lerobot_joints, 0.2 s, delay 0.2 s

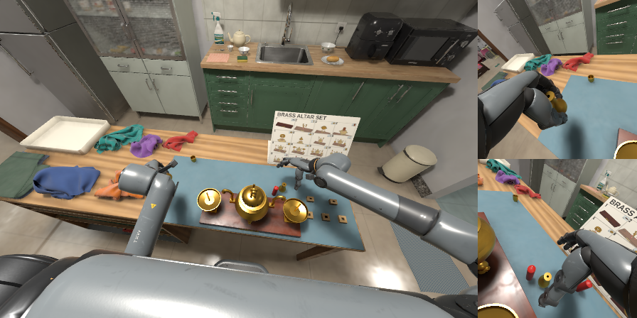R joints 25 64 -54 109 59 -34 24, 523 -171 148, -13 23 -96, 87 49 0, 96, tips 17 -17 119, 30 111 121, 6 111 122, -18 111 119. L joints -24 13 -7 135 -14 -79 59, 416 329 226, 16 -15 -98, -67 -74 0, 30, tips 17 -23 124, 25 -68 125, 6 -69 125, -14 -43 56. Torso joints 805. Base. Camera 125 9 771, 60 7 -80, 11 -99 0
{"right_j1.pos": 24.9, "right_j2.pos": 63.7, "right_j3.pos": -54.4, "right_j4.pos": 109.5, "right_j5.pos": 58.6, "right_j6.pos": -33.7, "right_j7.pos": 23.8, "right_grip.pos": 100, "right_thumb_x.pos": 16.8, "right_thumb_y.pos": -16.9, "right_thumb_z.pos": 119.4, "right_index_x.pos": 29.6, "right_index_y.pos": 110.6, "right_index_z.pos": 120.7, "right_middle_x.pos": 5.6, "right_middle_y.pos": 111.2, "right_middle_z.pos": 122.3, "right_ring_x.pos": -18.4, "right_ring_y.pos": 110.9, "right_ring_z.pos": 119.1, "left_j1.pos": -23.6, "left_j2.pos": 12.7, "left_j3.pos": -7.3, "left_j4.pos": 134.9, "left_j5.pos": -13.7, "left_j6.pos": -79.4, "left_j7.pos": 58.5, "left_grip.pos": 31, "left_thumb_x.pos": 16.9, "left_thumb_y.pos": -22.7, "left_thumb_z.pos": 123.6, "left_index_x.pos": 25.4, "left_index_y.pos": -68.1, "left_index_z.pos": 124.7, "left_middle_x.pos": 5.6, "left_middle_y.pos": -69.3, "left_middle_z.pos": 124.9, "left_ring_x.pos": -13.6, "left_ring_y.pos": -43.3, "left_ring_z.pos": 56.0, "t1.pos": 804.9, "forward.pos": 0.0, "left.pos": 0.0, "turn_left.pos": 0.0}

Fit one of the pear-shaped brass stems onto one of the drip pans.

{"right_j1.pos": 24.8, "right_j2.pos": 63.8, "right_j3.pos": -54.4, "right_j4.pos": 109.5, "right_j5.pos": 58.5, "right_j6.pos": -33.6, "right_j7.pos": 23.8, "right_grip.pos": 100, "right_thumb_x.pos": 16.7, "right_thumb_y.pos": -17.0, "right_thumb_z.pos": 119.4, "right_index_x.pos": 29.7, "right_index_y.pos": 110.6, "right_index_z.pos": 120.7, "right_middle_x.pos": 5.6, "right_middle_y.pos": 111.3, "right_middle_z.pos": 122.3, "right_ring_x.pos": -18.6, "right_ring_y.pos": 110.9, "right_ring_z.pos": 119.1, "left_j1.pos": -20.0, "left_j2.pos": 12.0, "left_j3.pos": -30.9, "left_j4.pos": 133.2, "left_j5.pos": -34.7, "left_j6.pos": -92.8, "left_j7.pos": 78.7, "left_grip.pos": 16, "left_thumb_x.pos": 18.7, "left_thumb_y.pos": -38.8, "left_thumb_z.pos": 119.7, "left_index_x.pos": 24.5, "left_index_y.pos": -61.0, "left_index_z.pos": 123.1, "left_middle_x.pos": 5.6, "left_middle_y.pos": -60.5, "left_middle_z.pos": 121.8, "left_ring_x.pos": -13.4, "left_ring_y.pos": -42.7, "left_ring_z.pos": 56.2, "t1.pos": 805.5, "forward.pos": 0.0, "left.pos": 0.0, "turn_left.pos": 0.0}
